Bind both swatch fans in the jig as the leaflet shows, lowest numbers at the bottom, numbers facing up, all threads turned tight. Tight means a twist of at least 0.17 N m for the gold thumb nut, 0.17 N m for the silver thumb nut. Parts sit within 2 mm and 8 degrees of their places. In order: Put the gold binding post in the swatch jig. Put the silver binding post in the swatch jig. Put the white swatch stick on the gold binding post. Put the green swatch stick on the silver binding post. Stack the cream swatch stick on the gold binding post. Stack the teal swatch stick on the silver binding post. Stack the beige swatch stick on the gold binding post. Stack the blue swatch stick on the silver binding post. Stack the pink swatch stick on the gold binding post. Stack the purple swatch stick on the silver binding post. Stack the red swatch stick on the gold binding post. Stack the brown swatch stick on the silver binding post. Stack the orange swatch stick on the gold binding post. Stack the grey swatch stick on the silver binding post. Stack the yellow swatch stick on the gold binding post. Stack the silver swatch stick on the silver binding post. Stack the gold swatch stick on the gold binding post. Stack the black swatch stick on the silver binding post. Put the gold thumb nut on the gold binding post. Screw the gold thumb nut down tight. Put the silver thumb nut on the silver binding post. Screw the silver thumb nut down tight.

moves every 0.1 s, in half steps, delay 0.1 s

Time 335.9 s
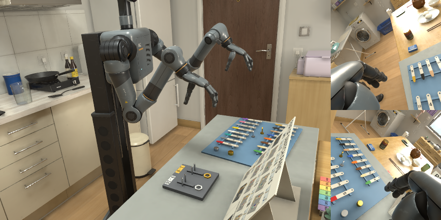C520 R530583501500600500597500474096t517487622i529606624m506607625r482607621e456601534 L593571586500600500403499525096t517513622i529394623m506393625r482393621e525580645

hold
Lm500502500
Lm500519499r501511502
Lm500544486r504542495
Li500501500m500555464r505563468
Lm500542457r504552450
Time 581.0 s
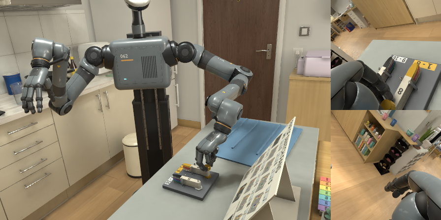C520 R383566478500600500490500401096t517487622i529606623m506607625r482607621e365591551 L530632458501600500589499545015t517469623i525439624m506437625r486458556e586574549

L503500499500570500500t501484495m500509496
L503500499502570501500i499507498
L501500498502570501500
L501500498502570501500
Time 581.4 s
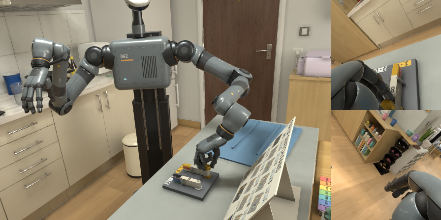C520 R383566478500600500490500401096t517487622i529606623m506607625r482607621e365591551 L530632457500600499600500500014t517469623i525439624m506437624r486458556e581574537

L501500498501570498500
L501500498501566498500
L499498497501540498500
L499498497500514500500
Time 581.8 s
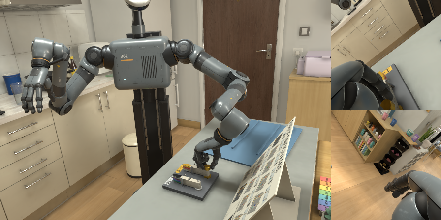C520 R383566478500600500490500401096t517487622i529606623m506607625r482607621e365591551 L530632457500600500587500451014t517469623i525439624m506437624r486458556e574574525

L500500500500502500500
hold
hold
hold
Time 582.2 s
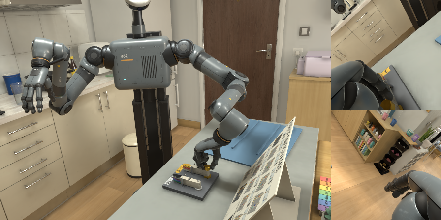C520 R383566478500600500490500401096t517487622i529606623m506607625r482607621e365591551 L530632457500600500584500446014t517469623i525439624m506437624r486458556e573574524

Lt501489497i500505498m500507497
L501498498500494500500t500497499i500501499m500502499
L501498498500458500500t500501500i500499500m500499500
L502498501500420500500t500501500i500499500m500499500
L505498506499402502500t500501500i500498500m500498500
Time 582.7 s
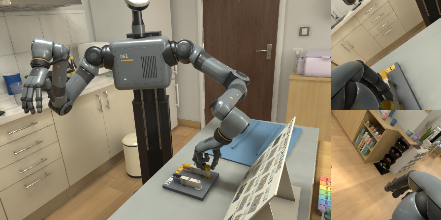C520 R383566477500600500490500401096t517487622i529606623m506607625r482607621e365591551 L530632456501600500593499464017t517471623i525438624m506436625r486458556e575574526

L502498507499398502500t500502500i500497500m500498500
L498500506499398502500t500506500i501493500m500495499r500501502
L497500503500398500500t500505500r500501505
L497500501498400499500m500497500r500502506
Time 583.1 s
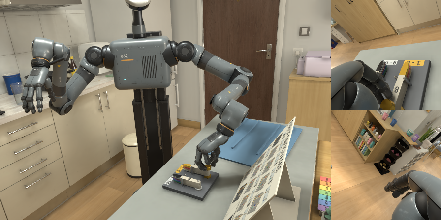C520 R383566478500600500490500401096t517487622i529606623m506607625r482607621e366591551 L530632458501600501593499538026t516475623i525433624m506431624r487458557e584573544

L494498500497402501500r500502506e502526561
L493498502497402501500i500499501r500501505
L495500503497400501500r500500504
L496500499498398499500
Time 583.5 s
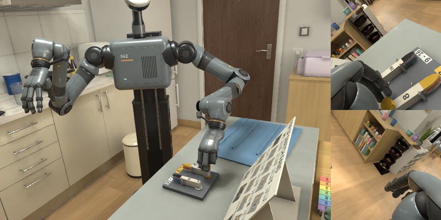C520 R383566478500600500490500401096t517487622i529606623m506607625r482607621e365591551 L530632458500600501543499590030t516476623i526430625m506429625r487460565e585578556

L496500499498396499500
L497498497498398499500
L497500497499398497500
L497500497499398497500
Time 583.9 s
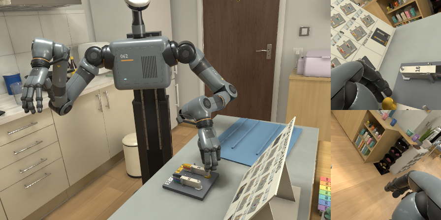C520 R383566478500600500490500401096t517487622i529606623m506607625r482607621e365591551 L529632458499600500469499595030t516477623i526429625m506429625r487460566e570596559

L497500497501398498500
L497500495501400498500
L497500497501402498500
L498500499501436498500
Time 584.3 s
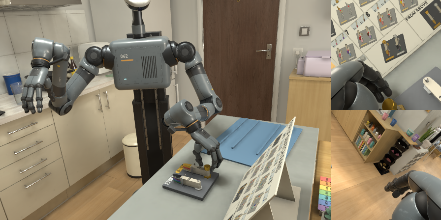C520 R383566478500600500490500401096t517487622i529606623m506607625r482607621e365591551 L529632457499600500418500557030t516477623i526429625m506429625r487460566e550606548

L498500499501476498500
hold
hold
Lt500499501i500504500m500502500
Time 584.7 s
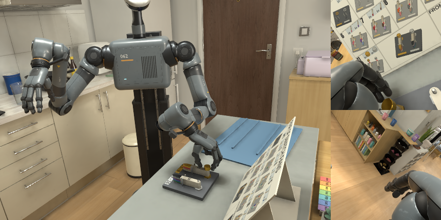C520 R383566478500600500490500401096t517487622i529606623m506607625r482607621e365591551 L529632456500600499405500531030t516477623i526429625m506430625r487460566e542608543

L501500498t500496501i499506500m500505500
Li499507499m500505500
Lt500494500i500505500m500505500
Lt500497500i500501500m500502500
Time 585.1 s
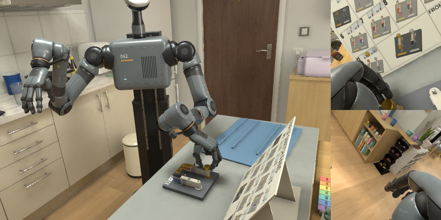C520 R383566478500600500490500401096t517487622i529606623m506607625r482607621e365591551 L529632456500600500405500531022t517473624i525436625m506434625r487460566e542608543

L500500500500504500500t501489497i500506498m500504498r500500499
L500502500500528500500t502479493i499511496m500509496r500500497e533494515
L499502502500554500500t502484495i499509497m500507497
L501500504500568500500t502484495i499509497m500507497r500500497
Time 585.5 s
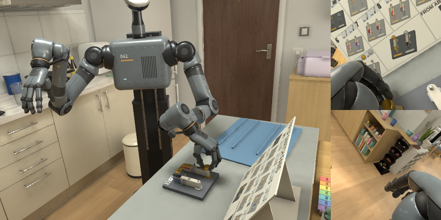C520 R383566477500600500490500401096t517487622i529606623m506607625r482607621e365591551 L529632456500600500410500544015t517469623i525438624m506436624r487460564e544607544

L501500504500570500500t502483494i499510497m500509497r500500497
L501500503500570500500t501480493i499511496m500510496
L499500502500572500500t501479492i499512496m500511496r500500497e568468538
L499500502500572500500t501478492r500500497
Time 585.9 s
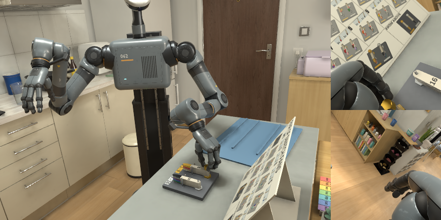C520 R383566478500600500490500401096t517487622i529606623m506607625r482607621e366591551 L529632457501600500439500579015t517468623i525438624m506436624r487460561e558604553

L501500503499570502500t502479492
L503500503499570502500r500499498
L501500503500570500500t502481493m500510495
L502500501500570500500t501482494i499511497m500510496r500499499
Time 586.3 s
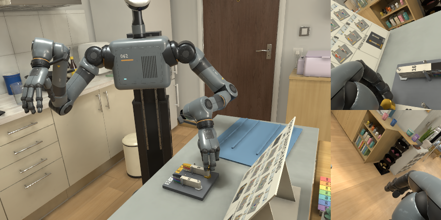C520 R383566478500600500490500401096t517487622i529606623m506607625r482607621e366591551 L529632457501600500493500600014t517468623i525438624m506436624r487459558e571595559

L502500501500570500500e556434495
L504500501499570502500t501483494i499510497m500509496r500499499
L504500501499570502500i499509497
L502500501500570500500t501485495m500508497r500499499
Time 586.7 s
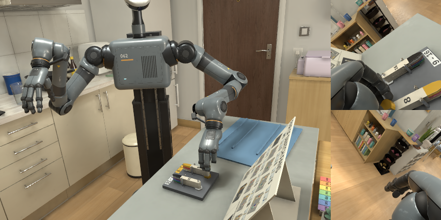C520 R383566478500600500490500401096t517487622i529606623m506607625r482607621e366591551 L529632457500600500544500590014t517468623i525438624m506436624r487458557e582582558

L503500499502570501500i499508497e521446459
L504500499502570501500
L504500499502570501500t501484495
L503500499500570500500t501483494i499509497m500509496
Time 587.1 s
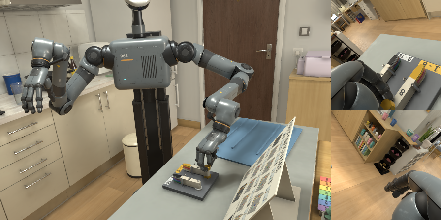C520 R383566478500600500490500401096t517487622i529606623m506607625r482607621e366591551 L529632458501600500579500562014t517469623i525438624m506436624r486457556e587571550

L501500498500570500500t501481494i499510497m500510496
L501500498502572501500
L501500498502572501500t501481493
L501500498502570501500
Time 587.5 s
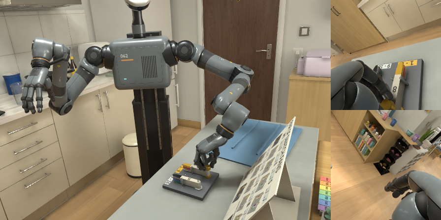C520 R383566478500600500490500401096t517487622i529606623m506607625r482607621e366591551 L530632457500600500600500507014t516468623i525439624m506436624r486457556e584571539

L501500498500570500500
L499500497500572500500t502482494m500509496
L499498497501566498500
L499498497503542499500
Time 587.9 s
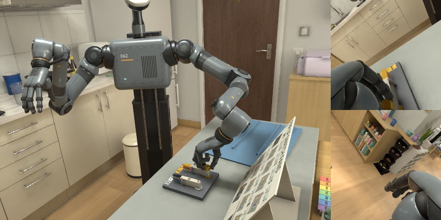C520 R383566478500600500490500401096t517487622i529606623m506607625r482607621e365591551 L530633457500600499590500457014t517468623i525439624m506436624r486457556e577572528

hold
hold
hold
L502500501t500491498i500505499m500505499
